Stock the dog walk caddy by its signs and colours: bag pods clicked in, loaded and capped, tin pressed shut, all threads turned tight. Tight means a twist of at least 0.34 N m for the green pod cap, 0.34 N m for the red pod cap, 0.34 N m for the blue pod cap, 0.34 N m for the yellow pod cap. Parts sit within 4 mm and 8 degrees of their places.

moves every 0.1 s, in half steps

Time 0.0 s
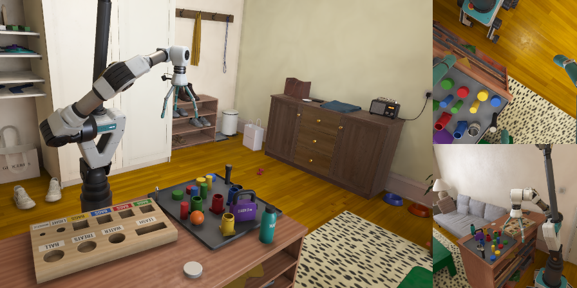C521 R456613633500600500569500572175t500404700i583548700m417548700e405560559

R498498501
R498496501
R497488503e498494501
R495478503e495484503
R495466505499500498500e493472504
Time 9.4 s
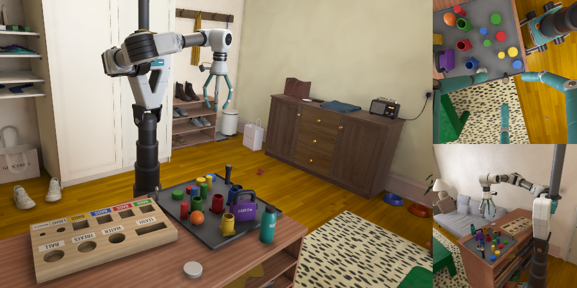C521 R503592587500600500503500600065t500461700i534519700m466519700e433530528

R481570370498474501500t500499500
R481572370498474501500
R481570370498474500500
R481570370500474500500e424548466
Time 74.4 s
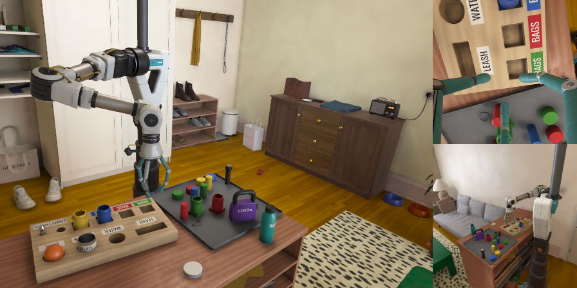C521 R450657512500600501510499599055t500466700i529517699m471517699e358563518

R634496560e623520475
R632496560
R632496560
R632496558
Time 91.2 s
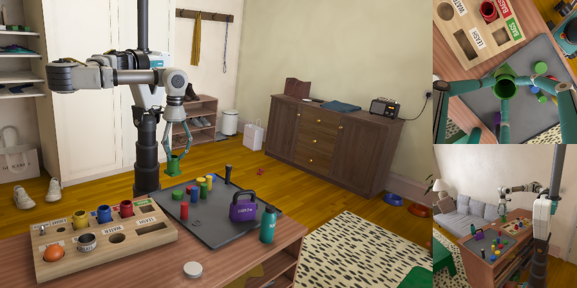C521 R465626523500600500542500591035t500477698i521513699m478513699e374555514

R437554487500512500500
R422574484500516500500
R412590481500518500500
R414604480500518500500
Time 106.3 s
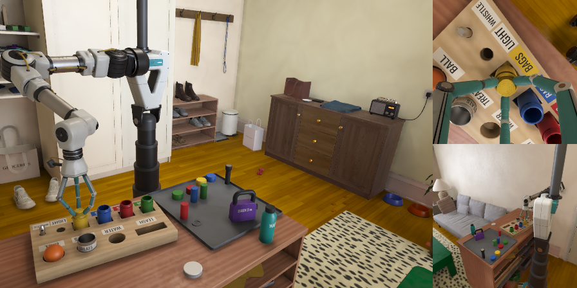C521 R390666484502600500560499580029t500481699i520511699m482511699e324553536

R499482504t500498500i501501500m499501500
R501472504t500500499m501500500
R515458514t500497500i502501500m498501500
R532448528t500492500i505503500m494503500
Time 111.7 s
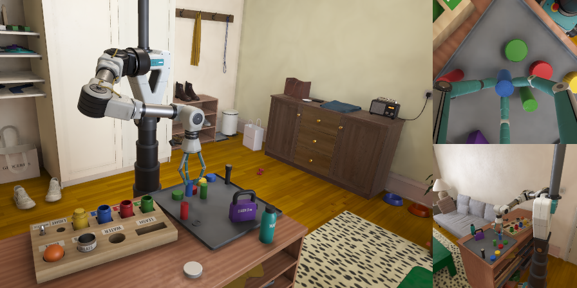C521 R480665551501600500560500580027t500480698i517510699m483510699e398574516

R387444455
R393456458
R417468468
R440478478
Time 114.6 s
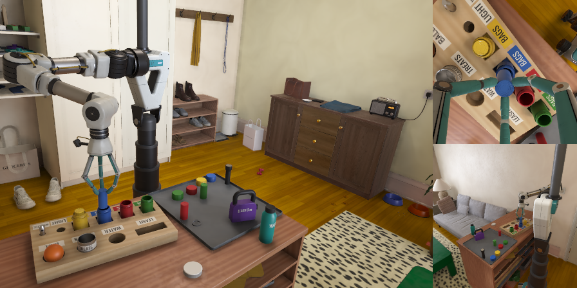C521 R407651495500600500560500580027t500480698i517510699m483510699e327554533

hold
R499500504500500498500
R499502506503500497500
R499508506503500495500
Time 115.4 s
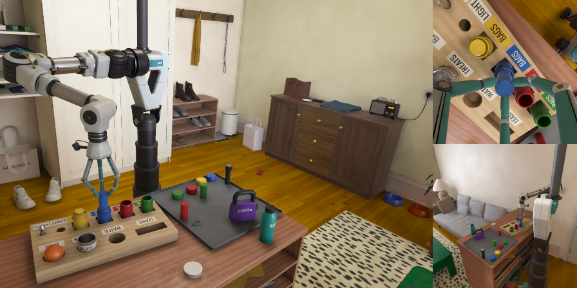C521 R407654496502600502560497580027t500480698i517510699m483510699e327554534

R501532502
R501536504
R499538504
R499536504
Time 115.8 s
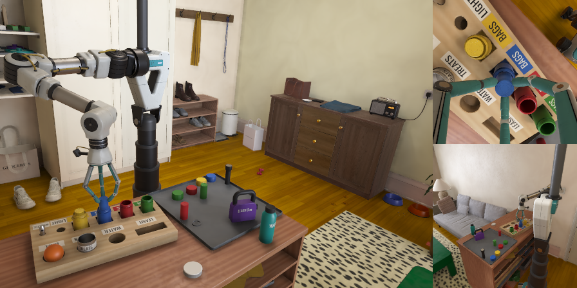C521 R407659496502600502560497580027t500480698i517510699m483510699e328555532

R500532502
R499526504
R499520504
R499512504
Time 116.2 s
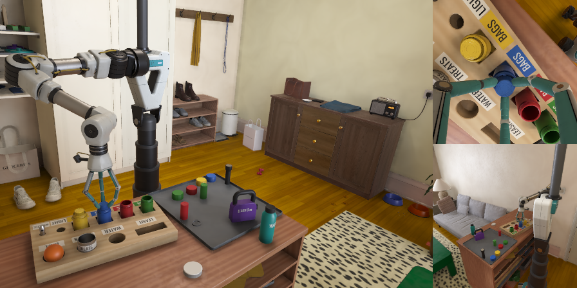C521 R407665496502600502560497580027t500480698i517510699m483510699e329556532

hold
R500500502
hold
hold
Rt500504499i493497498m508496498
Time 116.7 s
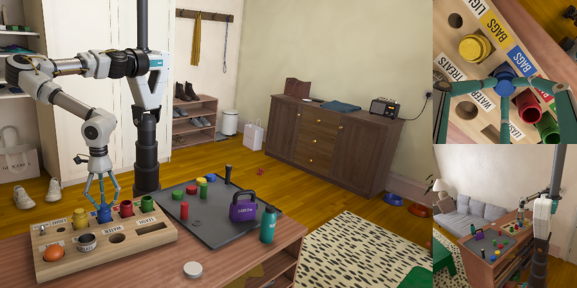C521 R407666496502600502560497580027t500480698i517510699m483510699e330556531

R499494504t500499500i500500501m500500501
Ri501500500m499500500
R499492504t500499500i501501500m499501500
R501484502t500498500i501501499m499501499
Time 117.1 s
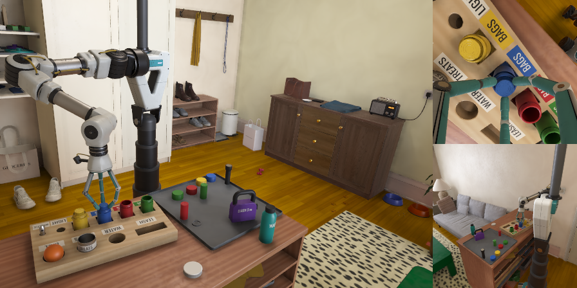C521 R407666496502600502560497580031t500478698i519511699m481511700e330556531

R503474503t500501500i499500500m501500500
R515464508t500495500i505503500m495503500
R531460516i506503500
R562462525t500495501
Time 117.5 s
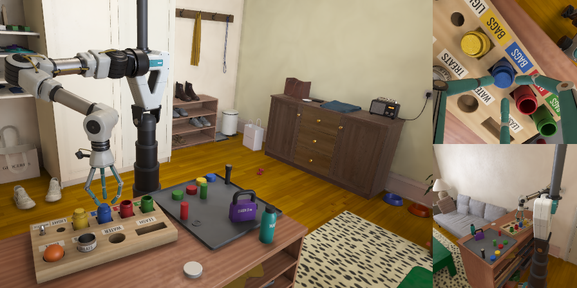C521 R410661497502600502560497580041t500473699i523514699m476514700e329555532

R589470533m498501500
R611480543500500502500e570518455
R624488548e588516449
R630494549
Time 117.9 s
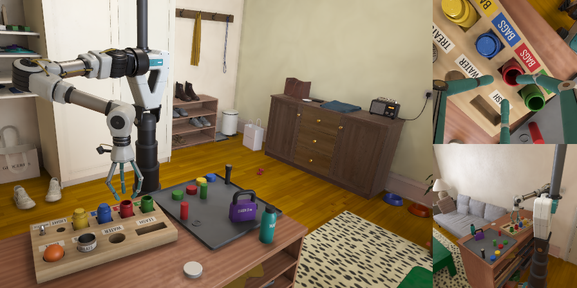C521 R425658502502600502560497580044t500472699i524514699m475514700e339558525

R630498549
R630502549498500501500
R632502550
R632506550e623520467
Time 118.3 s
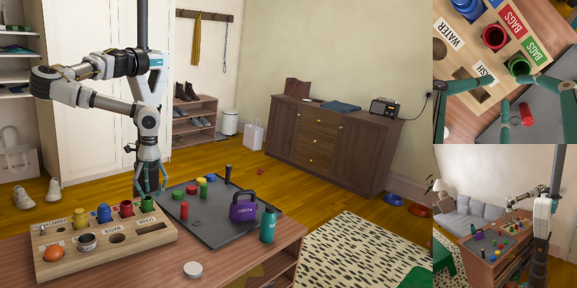C521 R449659510501600501560499580044t500472699i524514699m475515700e358562518

R632508550
R630514549
R624518548498500500500
R605528543
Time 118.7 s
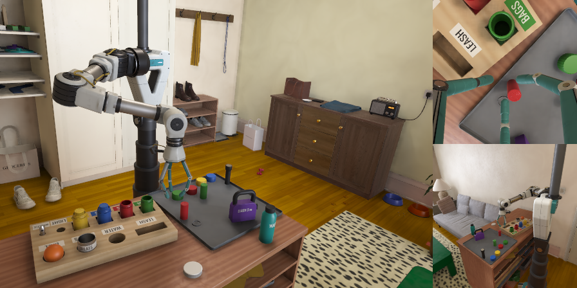C521 R467661516500600501560499580044t500472699i524514699m475515700e378565514

R582534534
R552536523
R526532512
R509520506500500500500
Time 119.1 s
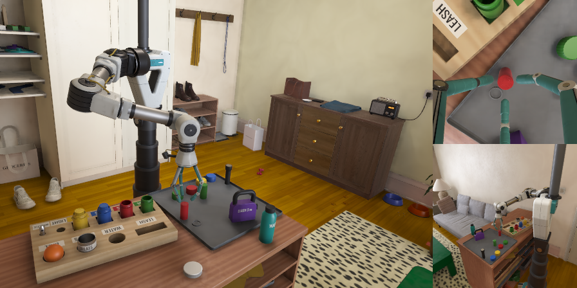C521 R479667520500600500560500580044t500472699i524514699m475515700e390569514

hold
hold
hold
R499498504
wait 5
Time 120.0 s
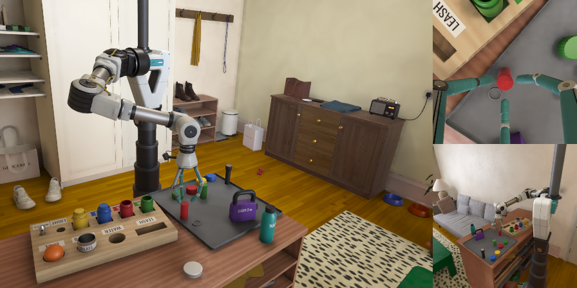C521 R479668520500600500560500580044t500472699i524514699m475515700e390570514

R497510503
R497520503
R497530503
R500530502t500503500i498499500m503498500
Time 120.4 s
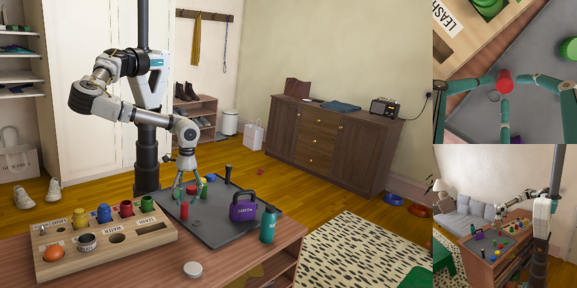C521 R478672521500600500560500580044t500472699i524514699m475514700e391571514

R500522502t500505500i496498500m505497500
R501512502t500505500
Rt500505500i496498500m505497500
R500500502t500505500i497498500m504497500
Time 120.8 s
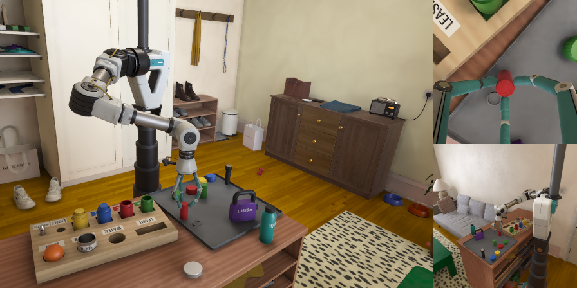C521 R478674520500600500560500580031t500479699i520512699m481511700e391573515

Rt500505500i497498500m505497500
Rt500501500i500500501m501499500
Rt500504498i495497498m506496497
Rt500508497i489493496m512493495
R499492504t500511497i485491495m514492495
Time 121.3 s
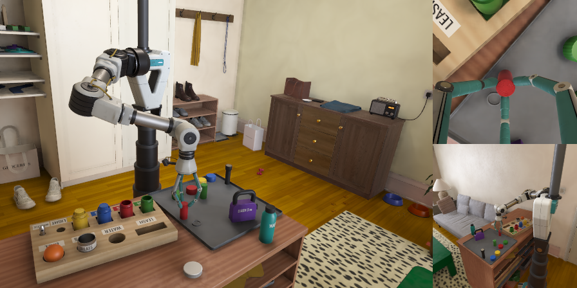C521 R478674520500600500560500580027t500480699i519511699m483510699e391573515

R499480504i486492496
R491462496t500510497
R477444484e464470494
R455432465i486492495e444460493
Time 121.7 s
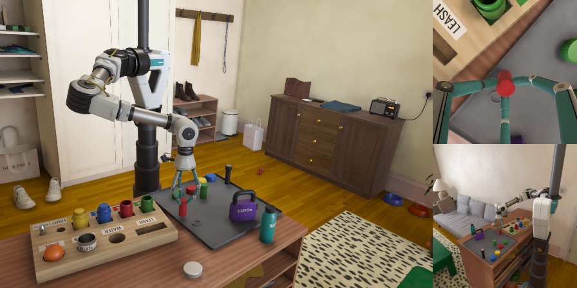C521 R476669519500600500560500580027t500481699i518511699m483510699e389571514

R432428447e425456495
R423436443
R426450446
R442464458t500506498i491495497m509495497
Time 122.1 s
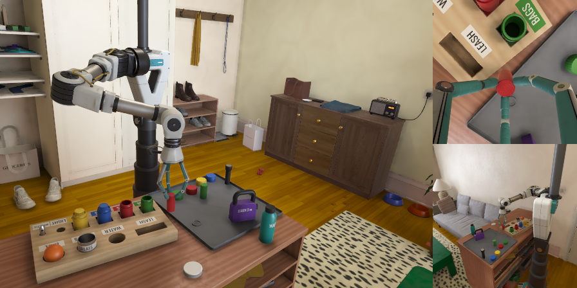C521 R465659510500600500560499580027t500481699i518511699m483510699e377564514

R458476470
R460478476i490495497
R450474476
R434470476
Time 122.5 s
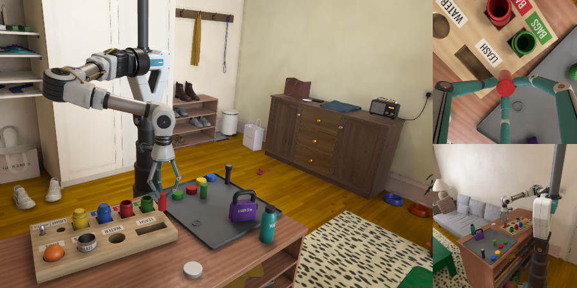C521 R457656505500600500560500580027t500481699i518511699m483510699e369562515

R422466482
R426468491
R441474498
R452480505
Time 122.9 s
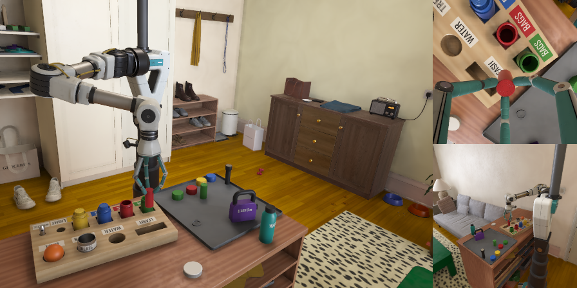C521 R447652503500600500560500580027t500481699i518511699m483510699e358560517

R448480510
R431476515
R410472518
R403480520
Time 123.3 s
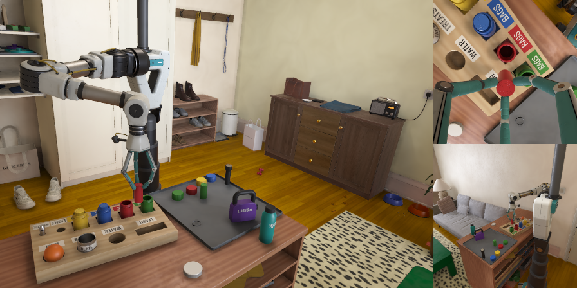C521 R435648505500600500560500580027t500481699i518511699m483510699e348558521

R411494518
R435508514
R463520510
R484522507
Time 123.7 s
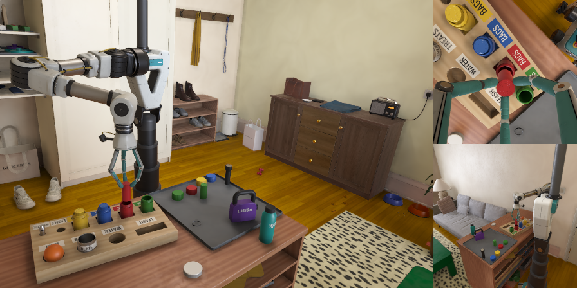C521 R425650506500600500560500580027t500481699i518511699m483510699e337556526

hold
hold
hold
hold
R500502502502500500500
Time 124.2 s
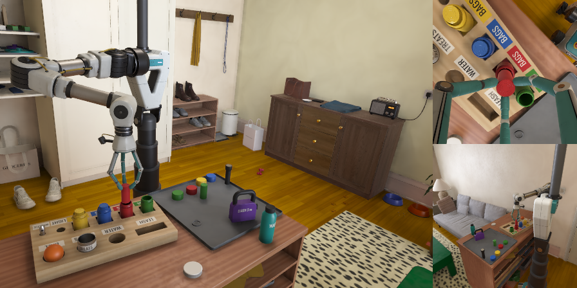C521 R424651507500600500560500580027t500481699i518511699m483510699e337557526

R502506500504500499500
R502512500
R502514500
R500520502
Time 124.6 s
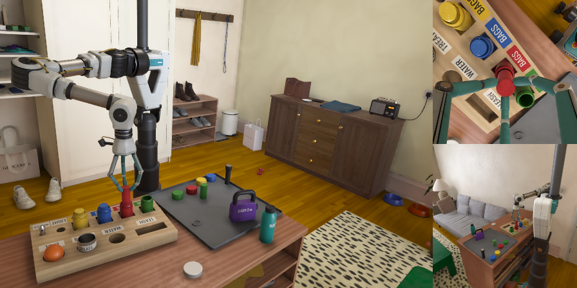C521 R425653506500600502560498580027t500481699i518511699m483510699e338557526

R499524504t500506499i489494496
R499532504
R500536502
R500538502
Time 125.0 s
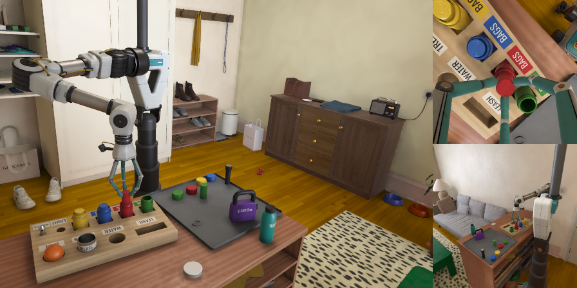C521 R424659506500600502560498580027t500480699i518511699m483510699e339558525

R501538502
R499534504
R499528504
R500520502i490494496m510496497
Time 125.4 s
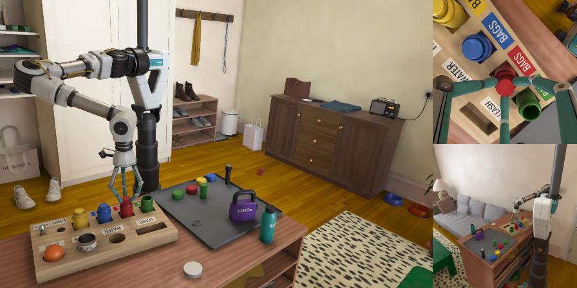C521 R424665506500600502560498580027t500480699i518511699m483510699e340559525

R500514502
R501510502
R499504504
hold
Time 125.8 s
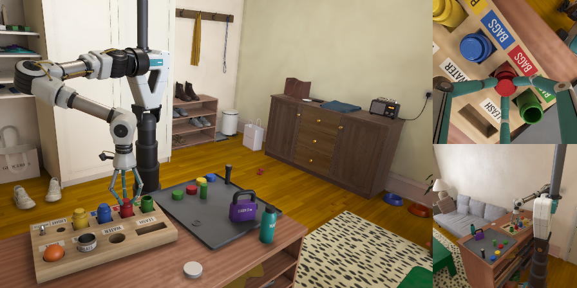C521 R425666506500600502560498580027t500480699i518510699m483510699e341560524

R499498504
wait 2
Rt500503499i495497499m504498499
R500496502t500501500i499500500m500500501
R500494502t500499500i501500500m499501500
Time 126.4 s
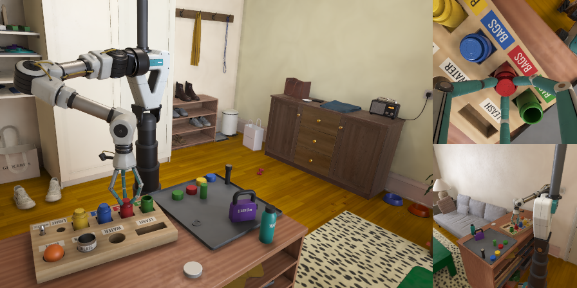C521 R425666506500600502560498580028t500480699i519511699m483510699e341560524

R500492502t500498500i501501500m498501500
R501484502t500498500i501501500
R503474505t500501500i499500500m501500500
R513462513t500495500i504502500m495503500
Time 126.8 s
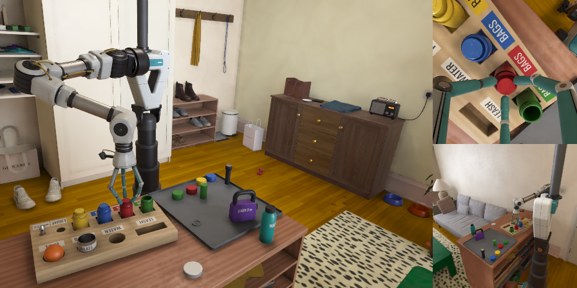C521 R425665506500600502560498580032t500478699i520512699m481511699e341560525

R529454527t500493500i505503500m494503500
R555456548i504502500e531494483
R579464568e555502474
R598476581498500501500
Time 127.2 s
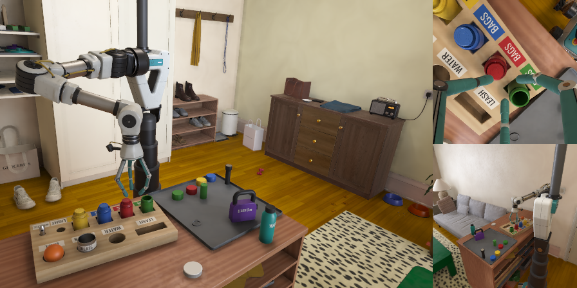C521 R432658512501600502560498580044t500471699i525514699m476514699e345559523

R607486589
R611494594
R613498594
R613500594
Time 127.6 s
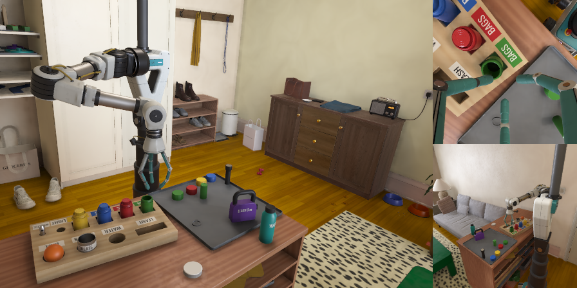C521 R447657524500600501560499580044t500471699i525514699m476514699e361562517

R613502594e624520480
R611504596
R611504594498500500500
R613504594
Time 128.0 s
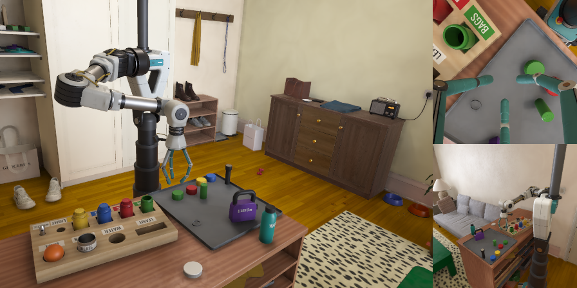C521 R468658541499600501560500580044t500471699i525514699m476514699e383566514

R613508594
R611514594
R606520591499500498500e625528527
R592532579e606526529
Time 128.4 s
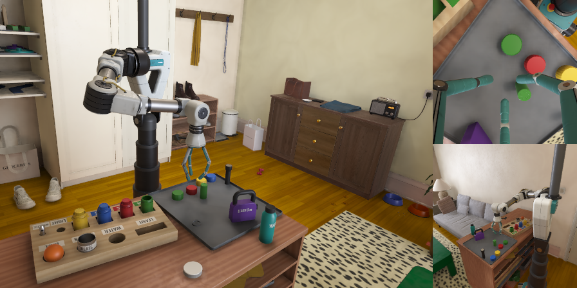C521 R484660553499600500560500580044t500471699i525514699m476514699e406571516

R573540564
R546540542
R524534522
R508522508
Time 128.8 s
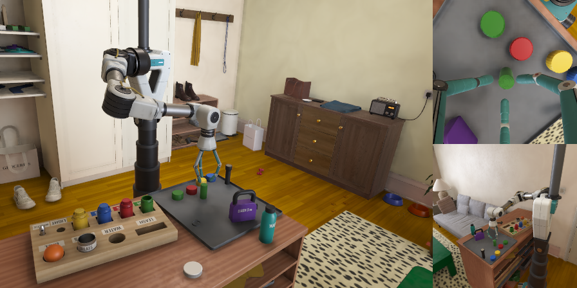C521 R496667563500600500560500580044t500471699i525514699m476514699e417575520

R501512504
hold
hold
hold
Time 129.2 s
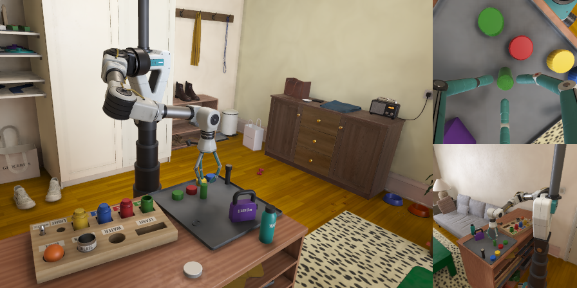C521 R496668563500600500560500580044t500471699i525514699m476514699e418576521

R498508501
R498520501
R498528501
R500528502t500503500i498499500m502499500
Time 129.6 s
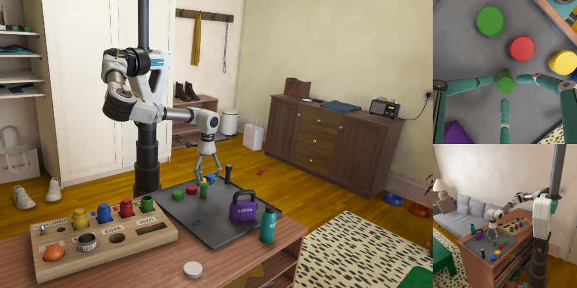C521 R496672563500600500560500580044t500471699i525514699m476514699e417577521

R499522504t500505500i496498500m504498500
Rt500505500
Rt500505500i496498500m504498500
Rt500505500i496498500m504498500
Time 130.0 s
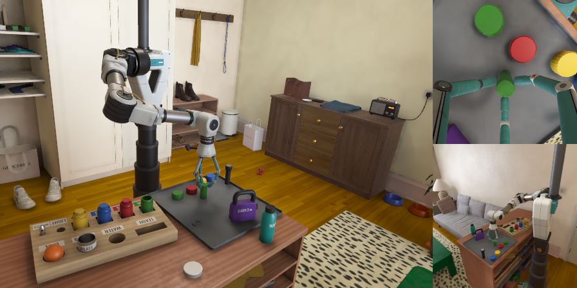C521 R496674563500600500560500580033t500477699i521512699m480512699e417579521

Rt500505500m504498500
Rt500505500i496498500m504498500
Rt500503499i496497499m504497499
Rt500507497i490494496m510494496
R500494502t500510496i486492495m514491495
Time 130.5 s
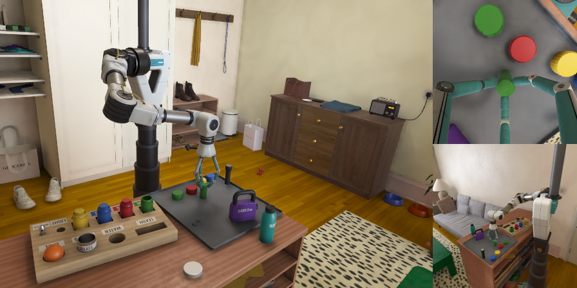C521 R496674563500600500560500580027t500481699i518510699m482510699e417579521

R500484502m513492495
R493468496
R481452485m513493495
R460440468
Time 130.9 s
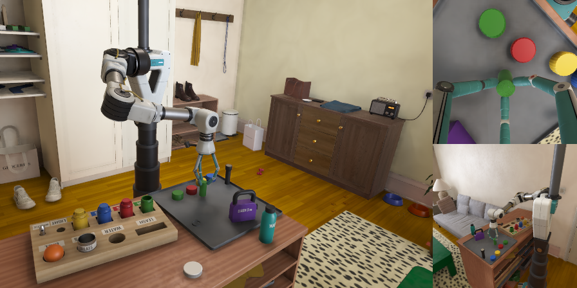C521 R495669562501600500560500580027t500482699i518511699m483510699e416577520

R436434450
R419436436
R406440427e384454471
R402446419e378456478
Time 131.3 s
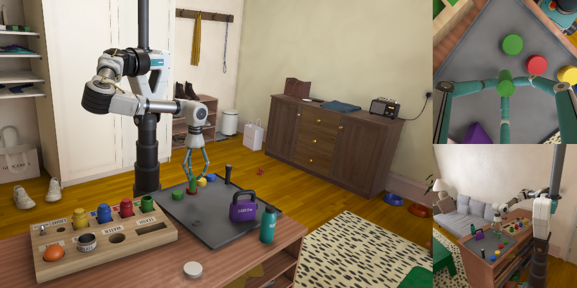C521 R484660553501600500560500580027t500482699i518511699m483510699e401571515

R400450419e374458485
R400454419e372462493
R400456419500500502500e375460499
R398458419
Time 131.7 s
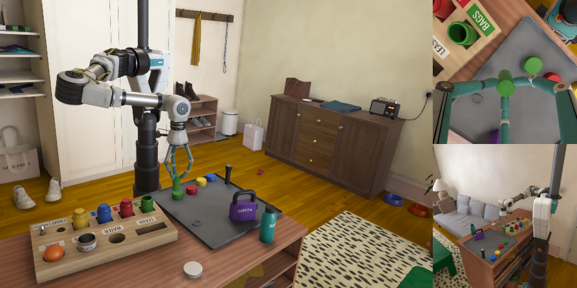C521 R465652537501600500560500580027t500482699i518511699m483510699e381564514

R398460417
R400466419
R403472422
R415484433
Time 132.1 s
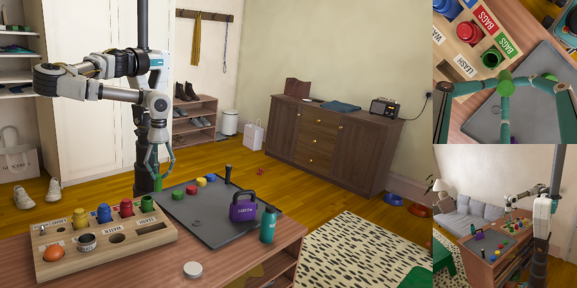C521 R451648525500600500560500580027t500482699i518511699m483510699e361559516

R432500447
R455514465
R477524482
R491522494
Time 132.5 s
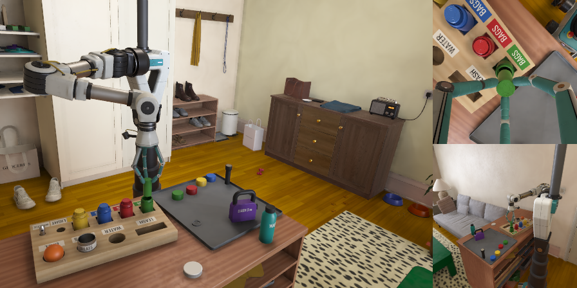C521 R442650518500600500560500580027t500482699i518511699m483510699e352559519

hold
hold
hold
hold
R500502502502500499500
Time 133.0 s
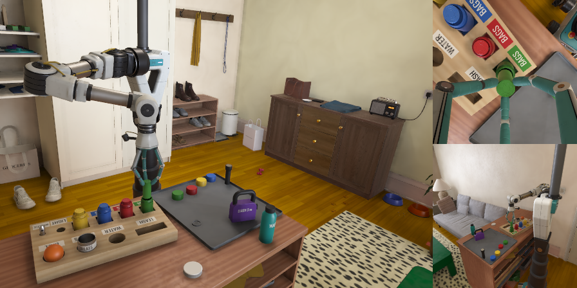C521 R442651518500600500560500580027t500482699i518511699m483510699e352559519

R498506501505500497500
R498510501
R498514501
R500520502
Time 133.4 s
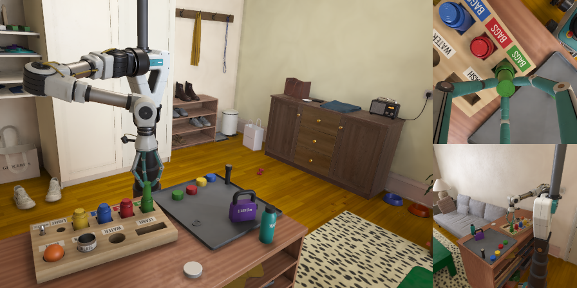C521 R442653518501600502560498580027t500482699i518511699m483510699e351560520

R500526502
R500532502
R499536504
R501538504
